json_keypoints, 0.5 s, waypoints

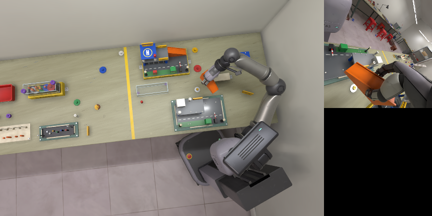R 446 -81 195, 0 0 -100, -15 99 0, 35, tips 13 13 105, 20 61 105, 5 61 105, -8 36 47. Base. Camera 266 293 1319, 14 -7 -99, -46 -89 0
{"arm": {"points": [446.8, -81.4, 314.7, 450.5, -108.2, 194.6, 442.1, -53.9, 194.7], "thumb": [12.7, 13.3, 104.5], "index": [19.8, 60.9, 105.2], "middle": [5.4, 60.9, 105.4], "ring": [-8.3, 35.8, 47.2]}, "base": [0.0, 0.0, 0.000]}

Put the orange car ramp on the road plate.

{"arm": {"points": [391.9, -77.6, 293.3, 405.1, -93.2, 173.3, 377.4, -63.4, 173.3], "thumb": [12.7, 30.3, 101.5], "index": [19.0, 52.5, 103.4], "middle": [5.0, 52.5, 102.3], "ring": [-8.3, 34.9, 48.0]}, "base": [0.1, -0.2, 0.000]}
